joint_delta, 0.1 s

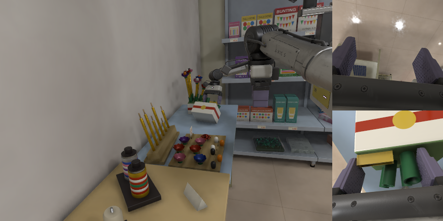R joints 87 57 -95 89 105 -66 -48, 580 -323 142, 11 37 -92, 97 -25 2, 86. L joints 111 73 -83 131 113 -106 61, 342 327 341, 0 0 -100, 0 -100 0, 94. Torso joints 283. Base. Camera 386 1003 525, 35 -89 -30, -94 -34 -9

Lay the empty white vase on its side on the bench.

R453543532486579544416495 L502500501498501497499500 T499 B500500500
